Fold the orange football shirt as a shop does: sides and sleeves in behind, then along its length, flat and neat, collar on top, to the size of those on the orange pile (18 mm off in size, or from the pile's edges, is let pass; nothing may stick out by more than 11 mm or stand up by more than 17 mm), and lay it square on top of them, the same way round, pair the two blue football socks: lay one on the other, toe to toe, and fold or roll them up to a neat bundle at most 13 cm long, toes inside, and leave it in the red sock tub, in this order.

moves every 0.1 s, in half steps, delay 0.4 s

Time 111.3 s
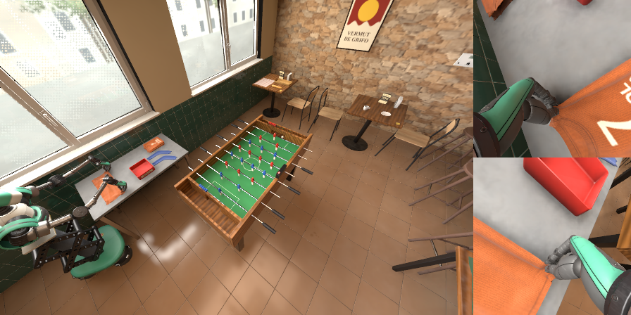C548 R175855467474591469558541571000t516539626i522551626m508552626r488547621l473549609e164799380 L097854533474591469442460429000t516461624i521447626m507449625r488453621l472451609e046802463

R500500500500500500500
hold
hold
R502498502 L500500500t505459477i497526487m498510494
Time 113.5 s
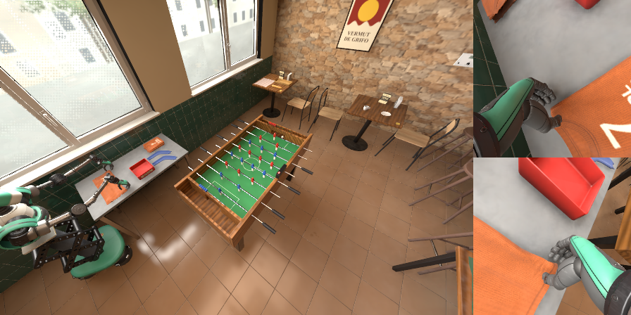C548 R179853471475592470559539571034t515522624i521571626m504571625r488572621l473574609e161794384 L101853536475592470440461430035t515478624i521428625m504428625r487428622l473426610e051797464

R489452483527500477500 L489450483527500477500
R485464481527500477500 L487462481527500475500
R483474481525500479500e519534449 L483474477523500477500
R481480479523500481500 L483480477521500481500
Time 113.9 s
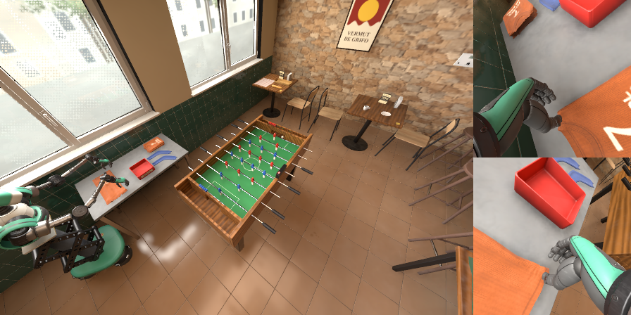C548 R179843471488598484562520576034t515522624i521571626m504571625r488572621l473574609e171797375 L100843537487598484437480425035t515478624i521428625m504428625r487428622l473426610e038804462

R483488481519500485500 L485488479519500485500
R487494485515500489500 L489492483515500487500
R492498492508500492500 L493496490
hold
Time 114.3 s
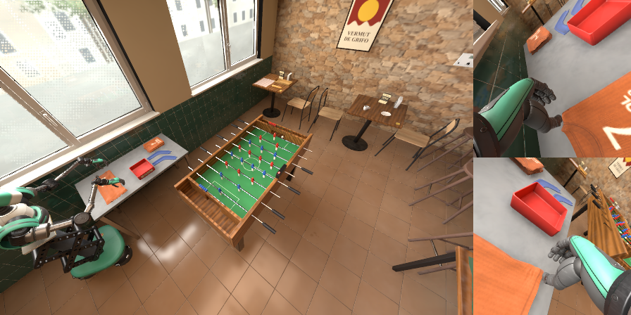C548 R176836468504600503564495577034t515522624i521571626m504571625r488572621l473574609e176804364 L098837533503600503436505423035t515478624i521428625m504428625r487428622l473426610e022810455

hold
L502502500500502500500
hold
L500500500500500500500
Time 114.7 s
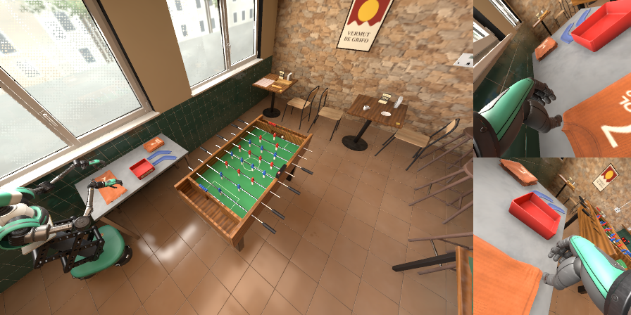C548 R175836466510599511563485576034t515522624i521571626m504571625r488572621l473574609e177806360 L096835531509599510437514424035t515478624i521428625m504428625r487428622l473426610e016811451

hold
hold
B499498501
B496492503
B491483507
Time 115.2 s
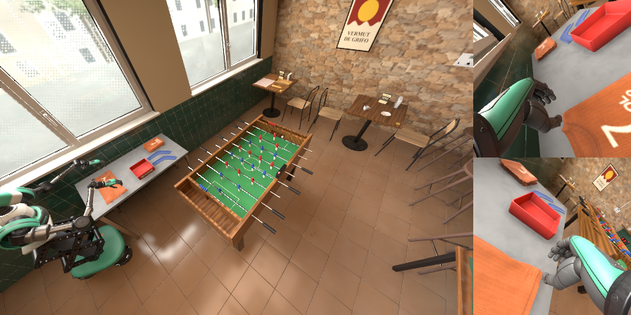C548 R175836466510599510563486576034t515522624i521571626m504571625r488572621l473574609e176806360 L096836531509599510436514424035t515478624i521428625m504428625r487428622l473426610e016811452

B486474511
B482466514
B479460516
B476455518
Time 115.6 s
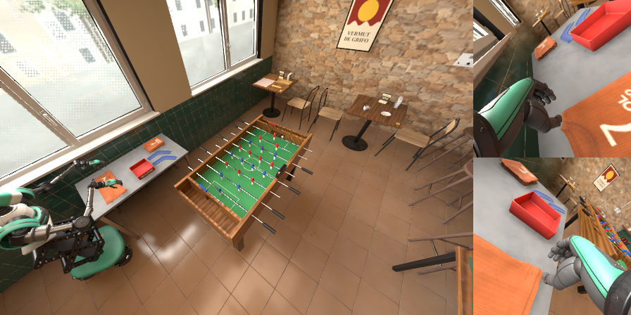C548 R175836465510599510562486577034t515522624i521571626m504571625r488572621l473574609e178806358 L096836529509599510437513424035t515478624i521428625m504428625r487428622l473426610e016811447

B475453519
L500498498 B475452520
B475453519
B476455518
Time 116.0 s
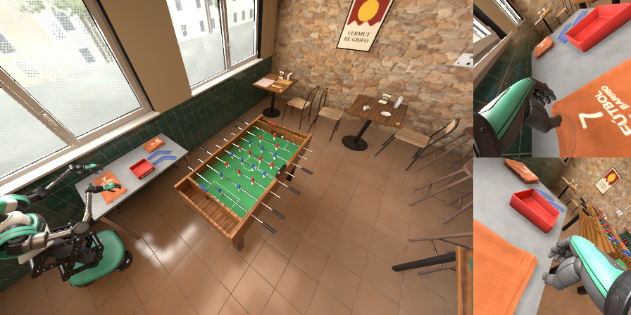C548 R177836451509599511559486580034t515522624i521571626m504571625r488572621l473574609e185806345 L095836512509599511441514421035t515478624i521428625m504428625r487428622l473426610e019811427

B479460516
B482466514
B486473511
B490481508
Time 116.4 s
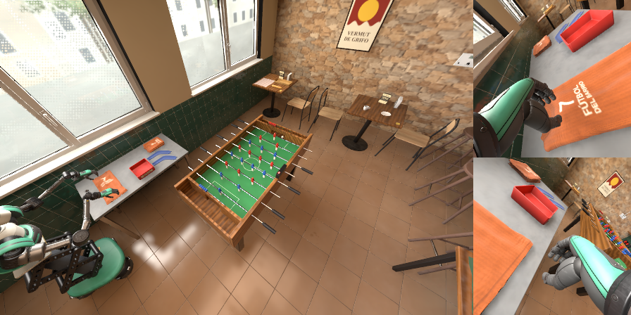C548 R180836435508599512554486583034t515522624i521571626m504571625r488572621l473574609e194806330 L095835491508599511445514418035t515478624i521428625m504428625r487428622l473426610e024811403

B495490504
B498495505
B499491512
B499482523
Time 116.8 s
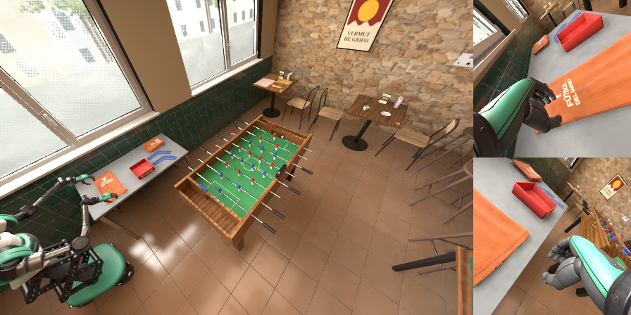C548 R183835426508599512551486585034t515522624i521571626m504571625r488572621l473574609e200806322 L095835479507599512448514416035t515478624i521428625m504428625r487428622l473426610e027811389

B499471534
B499462545
B499454555
B499448563
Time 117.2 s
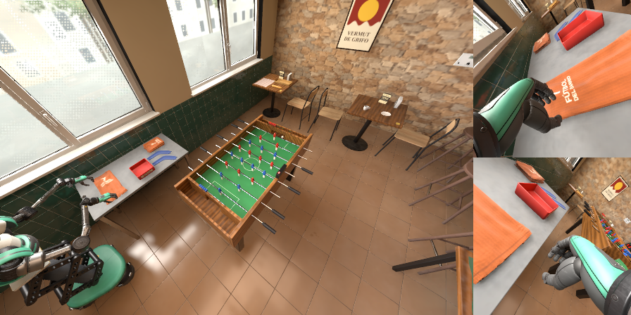C548 R180836427508599512548486587034t515522624i521571626m504571625r488572621l473574609e202806323 L091836477507599511451513414035t515478624i521428625m504428625r487428622l473426610e028811383

B500444569
B500440573
B501438576
B500437577
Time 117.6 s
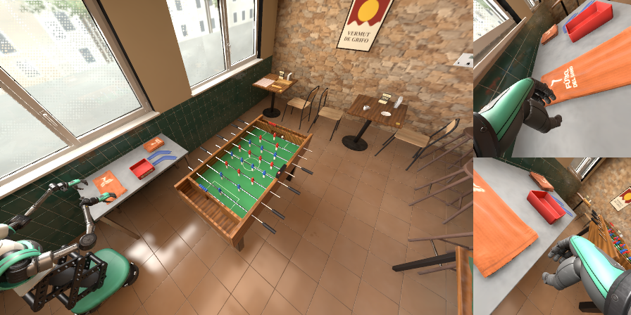C548 R176836428506599513534486593034t515522624i521571626m504571625r488572621l473574609e214806329 L080836463505599513465514407035t515478624i521428625m504428625r487428622l473426610e032811361

B500438576
B500440573
B500444569
B500449562
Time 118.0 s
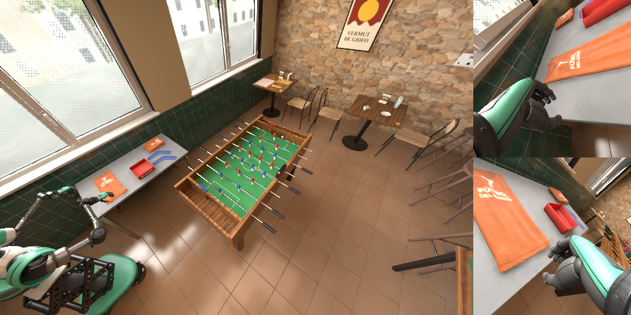C548 R169835429502599514512486598034t515522624i521571626m504571625r488572621l473574609e227806341 L068835442502599514487514402035t515478624i521428625m504428625r487428622l473426610e043811331

B499456554
B499463545
B499472535
B499481523
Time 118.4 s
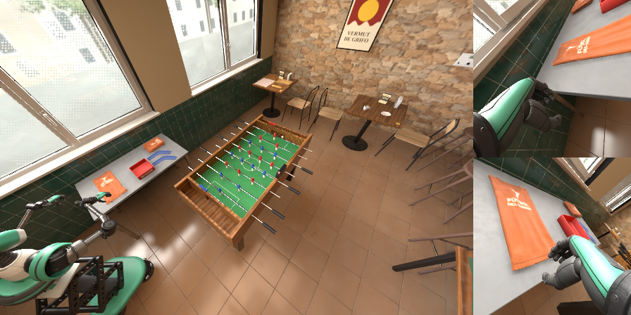C548 R163836428500599514494486599034t515522624i521571626m504571625r488572621l473574609e236806351 L061835422500599514505514401035t515478624i521428625m504428625r487428622l473426610e055811312

B499491511
B501496505
B505493507
B510486513
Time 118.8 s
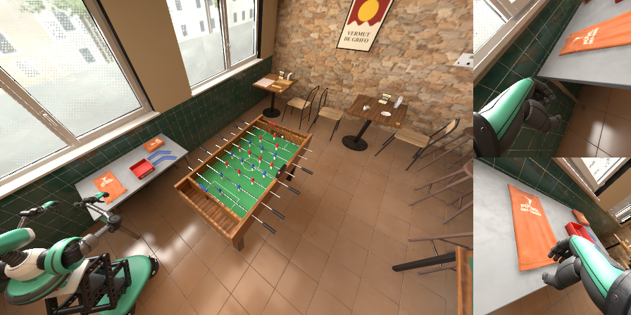C548 R159836428498599514481486597034t515522624i521571626m504571625r488572621l473574609e242806362 L059835408498599514518514403035t515478624i521428625m504428625r487428622l473426610e069811296

B515478520
B520471526
B524465532
B528460538
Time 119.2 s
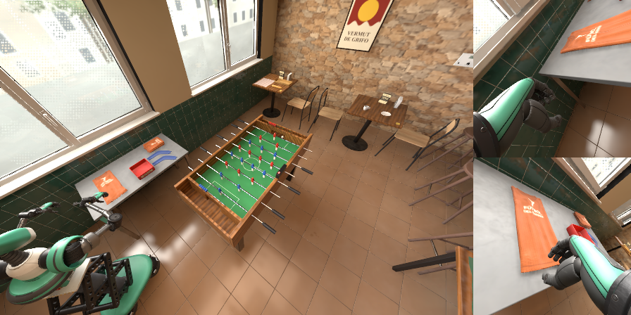C548 R157835429498599514479486597034t515522624i521571626m504571625r488572621l473574609e243806366 L058836407498599514520514403035t515478624i521428625m504428625r487428622l473426610e072811295

B531455543
B534451546
B537448549
B540445552
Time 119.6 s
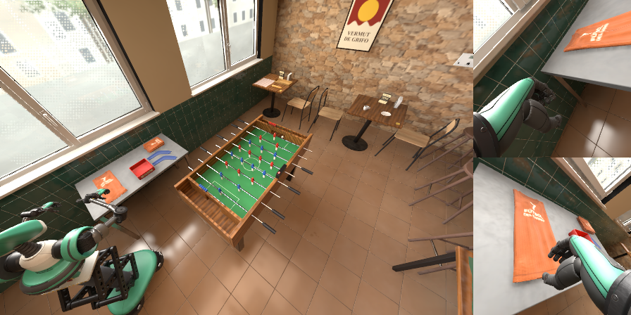C548 R157836438497599514472486595034t515522624i521571626m504571625r488572621l473574609e246806378 L059835408497599513528514405035t515478624i521428625m504428625r487428622l473426610e080811297

B541443555
B542442556
B542442556
B542443555
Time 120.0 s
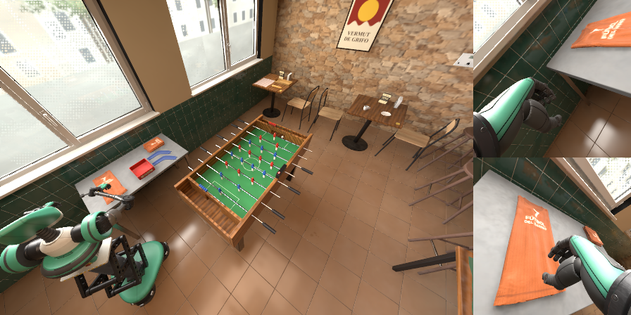C548 R152835454494599513457486589034t515522624i521571626m504571625r488572621l473574609e249806412 L060835409494599513543514411035t515478624i521428625m504428625r487428622l473426610e100811303

B541444554
B539446552
B536449549
B533452545
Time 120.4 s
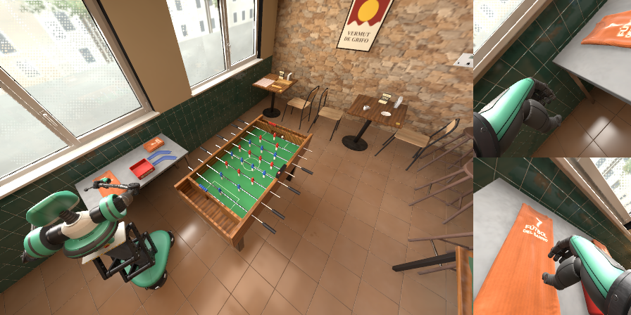C548 R144836469492599512442486581034t515522624i521571626m504571625r488572621l473574609e247806444 L061835410492599511557514419035t515478624i521428625m504428625r487428622l473426610e117811312

B530456541
B527462536
B523468531
B518474525
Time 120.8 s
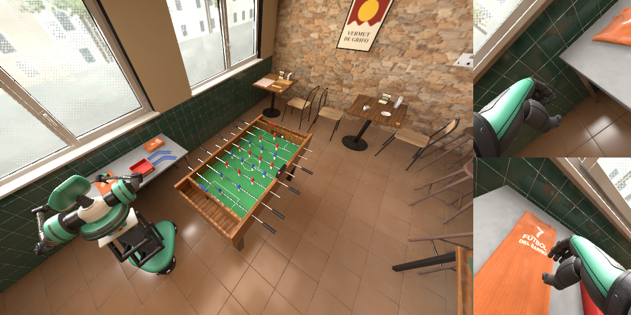C548 R135836482491599510431486571034t515522624i521571626m504571625r488572621l473574609e240806472 L061836411491599510568514428035t515478624i521428625m504428625r487428622l473426610e132811322

B513480519
B509487512
B504493506
hold
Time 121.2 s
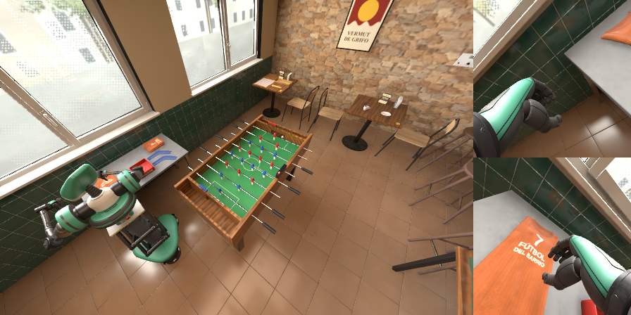C548 R127836489490599509425486564034t515522624i521571626m504571625r488572621l473574609e233806489 L061836412490599509575513435035t515478624i521428625m504428625r487428622l473426610e140811330

hold
hold
hold
hold
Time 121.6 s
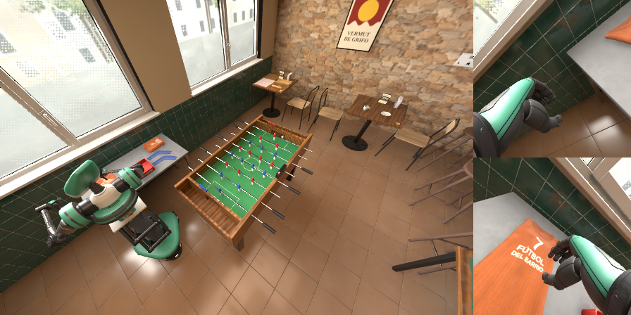C548 R126836491490599509423486563034t515522624i521571626m504571625r488572621l473574609e232806493 L061836412490599509576513437035t515478624i521428625m504428625r487428622l473426610e142811332

R514500499 L518500503
R528498497500498500500 L536500504500502500500
R542498496498496498500 L550498507498504500500
R548500494498496498500 L558498509498504498500
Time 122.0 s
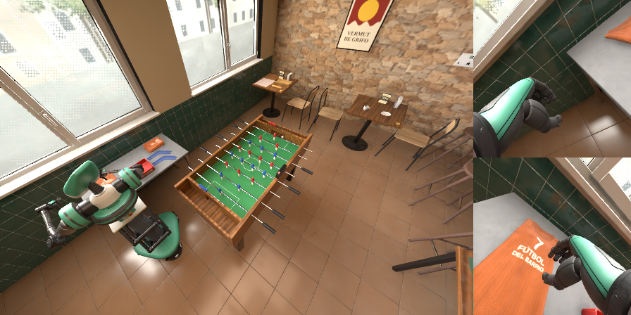C548 R126836491490599509423486563034t515522624i521571626m504571625r488572621l473574609e232806493 L061836412490599509576514437035t515478624i521428625m504428625r487428622l473426610e142811332

R554502495498496498500 L568500509498504498500
R558504493498496498500 L574502510498506498500
R563502491498494498500 L578502510498506498500
R565502487498494498500 L582504510498506496500
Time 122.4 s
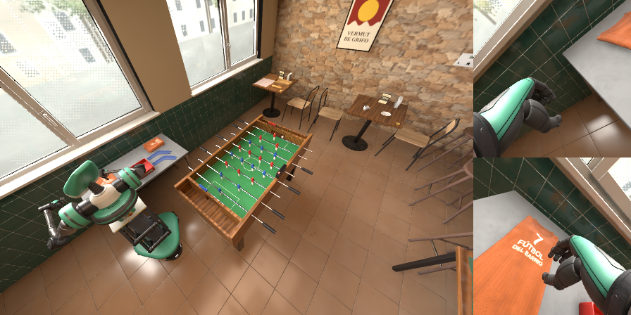C548 R134835490490599509422487561034t515522624i521571626m504571625r488572621l473574609e239807496 L071836413490599508575513435035t515478624i521428625m504428625r487428622l473426610e145813328

R569504485498494496500e559494517 L586506508496506496500
R569508485498494496500 L588506508496506496500
R567508485498494496500 L590506509498506498500
R567510481496494496500 L590508509498506498500
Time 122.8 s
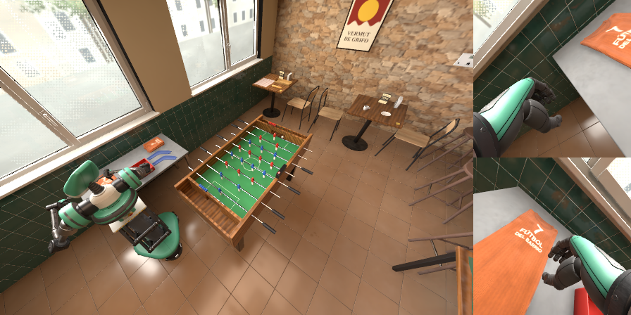C548 R147836488491599507419488558034t515522624i521571626m504571625r488572621l473574609e251809499 L087836415492599508573511432035t515478624i521428625m504428625r487428622l473426610e150814323

R565510479496494496500 L588510506498508496500
R563510479498494496500 L586510504496508496500
R559510479498494498500 L582512504496506496500
R557512477498494498500 L578512504498506496500
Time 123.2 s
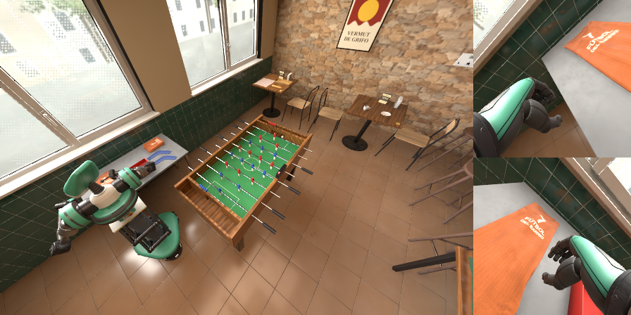C548 R160838485492600506417490555034t515522624i521571626m504571625r488572621l473574609e260808502 L104838417493600506570510430035t515478624i521428625m504428625r487428622l473426610e154815320

R553514477498494496500 L576514502498506498500
R547516476498494496500e540482504 L572514502498506498500
R543524476496494496500 L564522501496506496500
R539532478496496496500 L556530499496504496500
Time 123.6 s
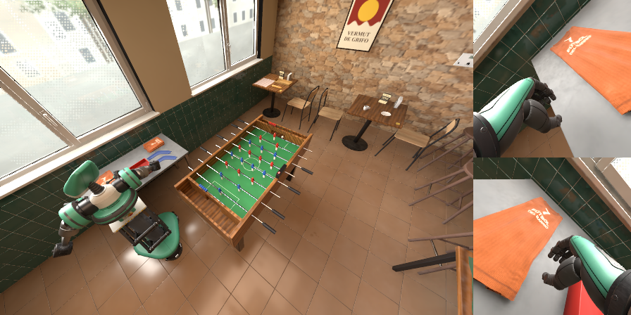C548 R175840480494600504414493551034t515522624i521571626m504571625r488572621l473574609e276805503 L124840418496600505567506426035t515478624i521428625m504428625r487428622l473426610e160818317

R533536480498496496500 L550536499496504498500
R529538481498498496500 L544536498498504498500
R523534483498498496500 L536534498498502496500
R517528487 L528526499
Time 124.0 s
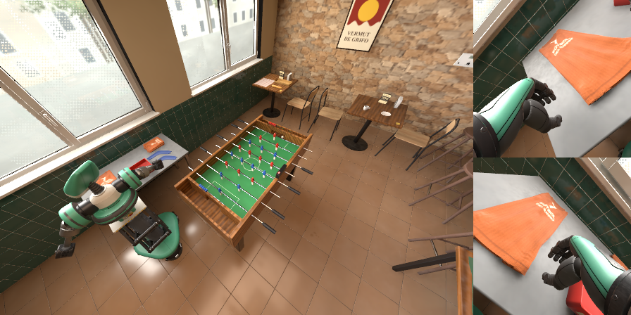C548 R185845475497600501412496548034t515522624i521571626m504571625r488572621l473574609e284802503 L138845418498600503564503423035t515478624i521428625m504428625r487428622l473426610e165819315

R508514494 L514514501
L504506500
hold
hold
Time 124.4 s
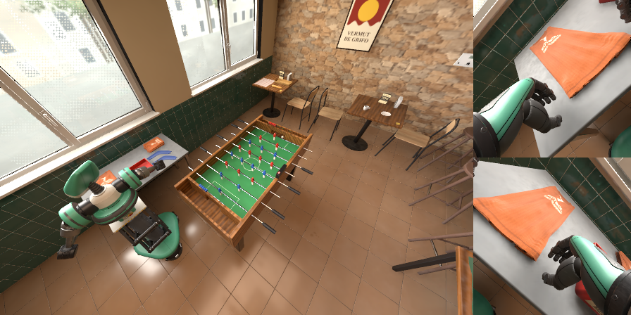C548 R190852471499600501411499546034t515522624i521571626m504571625r488572621l473574609e288802501 L146852418499600501563501422035t515478624i521428625m504428625r487428622l473426610e169821314

R500504498 L500504498
R500512498 L502510498
R500516498 L502514500498502500500
R500518498500498500500 L502516500
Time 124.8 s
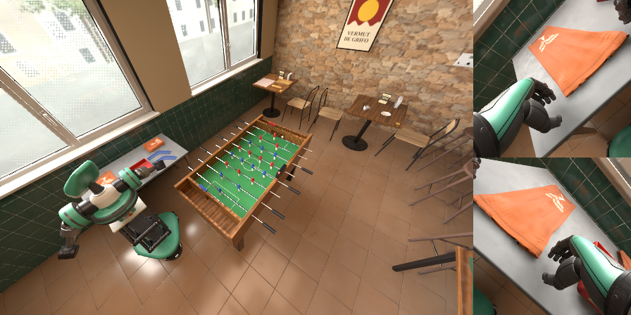C548 R190853471499600501411499546034t515522624i521571626m504571625r488572621l473574609e288802501 L147853418499600501563501422035t515478624i521428625m504428625r487428622l473426610e170821314

R500516496 L502516500
R498514496 L504514500
R496508494 L504508504
R494502492 L506502506
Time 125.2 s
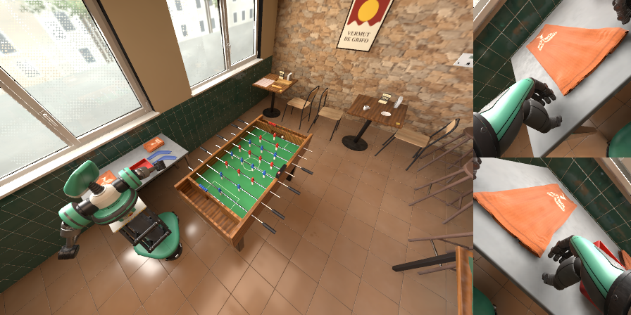C548 R190856471499600501411499546034t515522624i521571626m504571625r488572621l473574609e288803500 L147856418499600500562501422035t515478624i521428625m504428625r487428622l473426610e170821314

R493500488 L508500508
R489500485 L509500510
R487500485 L511500513
R487500485 L509498512
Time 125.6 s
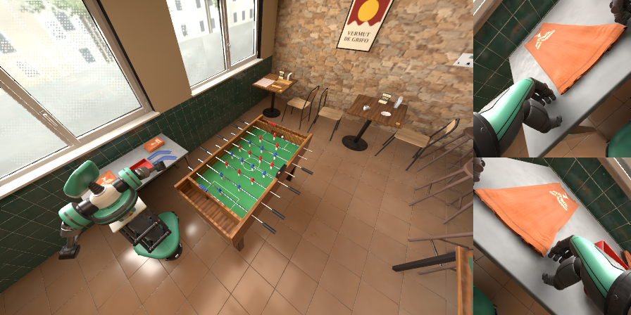C548 R189858469499600501411499546034t515522624i521571626m504571625r488572621l473574609e287805499 L148858419500600500562500422035t515478624i521428625m504428625r487428622l473426610e171822314

R489500487 L509498512
R493500490 L507500510
R494498494
hold
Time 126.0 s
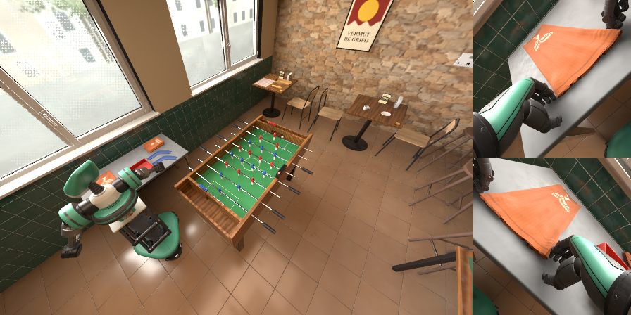C548 R187858466499600500411499546034t515522624i521571626m504571625r488572621l473574609e284809498 L150858421499600500562500422035t515478624i521428625m504428625r487428622l473426610e172824317

hold
hold
R509494512t500495500i500505500m500505500r500505500l500505500 L492494492t500506500i500494500m500494500r500494500l500494500
R517484523t500492500i500508500m500508500r500508500l500507500 L483484485502498500500t500507500i500493500m500492500r500492500l500493500
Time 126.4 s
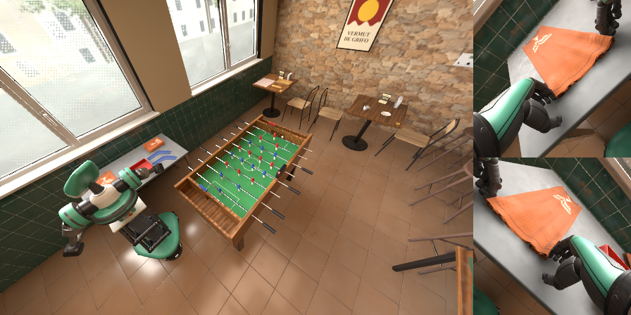C548 R186858465499600501411499546034t515522624i521571626m504571625r488572621l473574609e282810497 L151858423499600500562500422035t515478624i521428625m504428625r487428622l473426610e172825318

R507470526498500500500e513468519 L476472491
R489460525496502502500l500504500e495474518 L474462503502500498500i500497500r500497500
R470454533496502502500 L465456522502500496500
R458456538496500502500 L456456538504500496500
R450468540496500504500 L455468550504500496500
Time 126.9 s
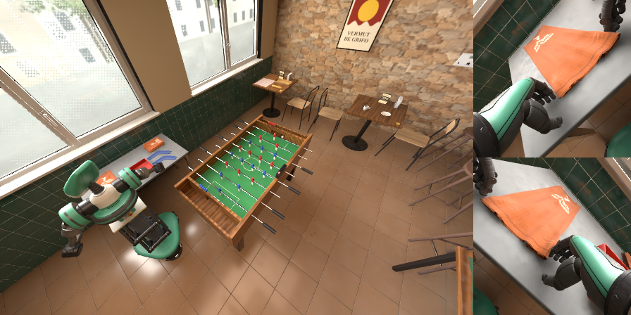C548 R188856468499600500411499546045t515517624i521577626m504577625r488578622l473579609e285806500 L149856421500600501563501422046t515483624i521423625m504422625r487422622l473420610e171823316

R446482539496502504500 L455482552504498496500
R442490539496502504500 L453490556
R436490539496502504500 L453494558504496498500
R432494535498504504500 L453494562504496498500
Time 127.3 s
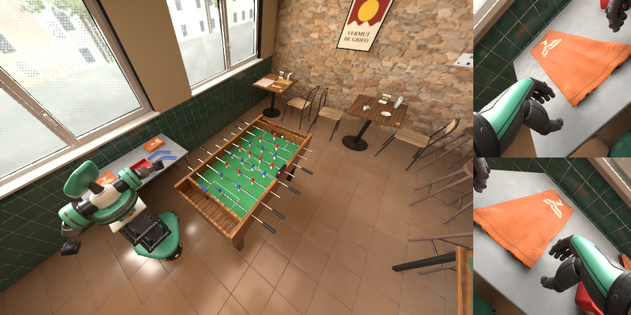C548 R181847475498600497411499546050t515514624i521579626m504579625r488580621l473582609e280804503 L141847426502600503563501422049t515485624i521421625m504421625r487420622l473419610e164826325

R430496531498504504500 L455496562504498498500
R432496529498502504500 L457498560504498498500
R437496525e448502499 L463498554504498498500
R447498519498502502500 L470498547504498498500
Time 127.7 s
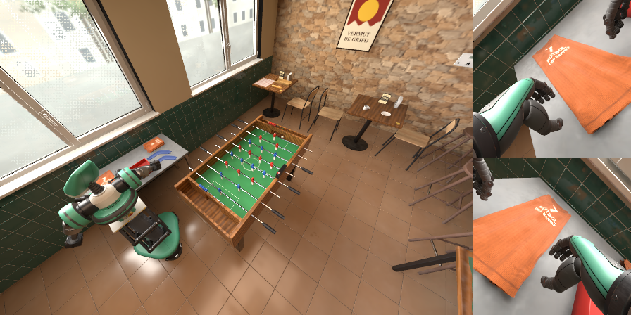C548 R167845483495600494412499548050t515514624i521579626m504579625r488580621l473582609e271806502 L131845438504600506564501423049t515485624i521421625m504421625r487420622l473419610e159828340

R459498514498502502500 L476498537
R476498507 L487500521
hold
hold
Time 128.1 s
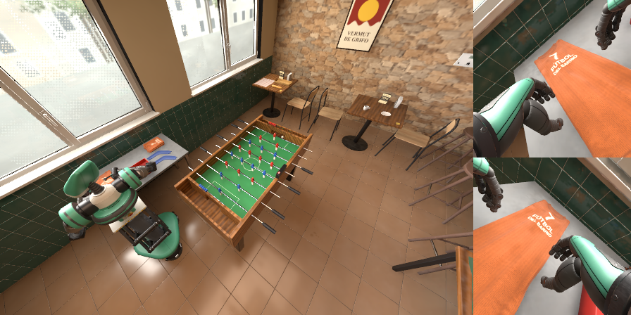C548 R155844488494600493413498549050t515514624i521579626m504579625r488580621l473582609e262807502 L123844450506600507565502424049t515485624i521421625m504421625r487420622l473419610e155828349

hold
hold
R490502507t500498500i500502500m500502500r500502500l500502500 L492502510t500503500i500498500m500498500r500498500l500497500
R477504513i500503500m500503500l500503500 L481504519i500497500r500497500
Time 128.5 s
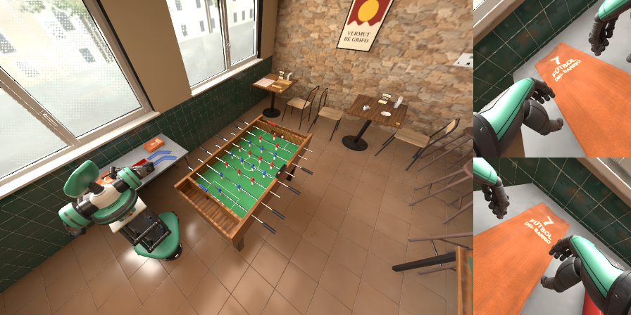C548 R149844490493599492413498549050t515514624i521579626m504579625r488580621l473582609e257808501 L120844455507599508565502424049t515485624i521421625m504421625r487420622l473419610e154828354

R467508518r500502500 L475508529m500498500
R463514520m500501500 L472514533502498500500
R463520520 L474520533
R467524518 L477524529
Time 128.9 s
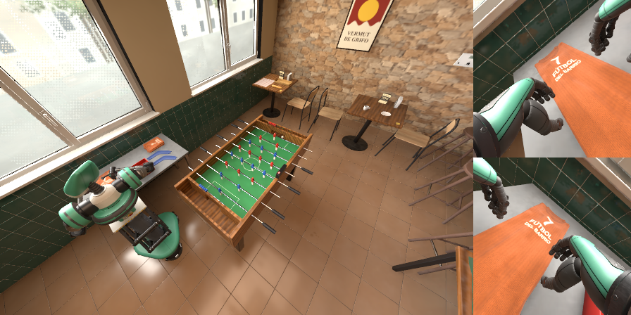C548 R147845491493599492413498549052t515513624i521580626m504580625r488581621l472583609e255808501 L119845456506599509565502424051t515486624i521420625m504420625r487420622l473417610e153827356

R473526517 L479526525
R477528513502500502500 L483528519
R484526509 L489526513
R492524504 L494522508
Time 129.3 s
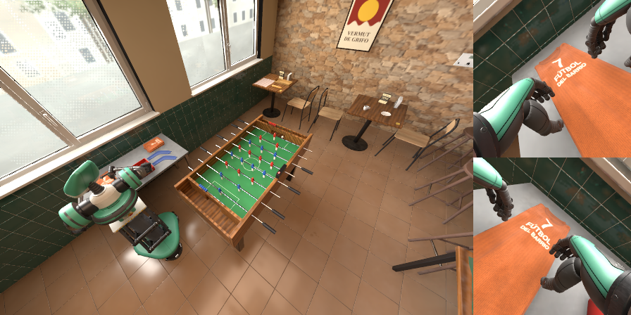C548 R140848495493599492413498549054t515512624i521582626m504582625r488582621l472585609e248809499 L113848463507599509566503425054t515488624i521418625m504418625r487418622l473416610e152826363

R498514502 L496514502
hold
hold
L500498500
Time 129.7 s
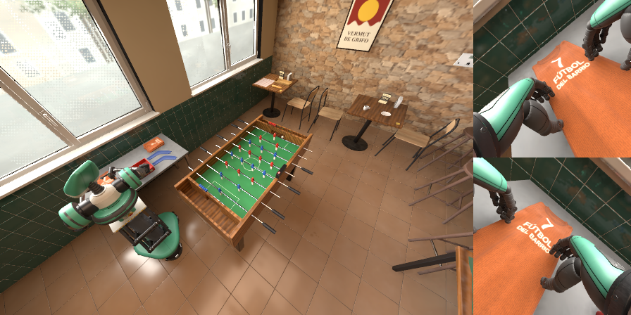C548 R135854497493599492413497549054t515512624i521582626m504582625r488582621l472585609e246810497 L110853467507599509565502424054t515488624i521418625m504418625r487418622l473416610e152826365

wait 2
R500500500 L500500500
R500504500 L502504500
R500506500 L502506500
R500506498 L500506500
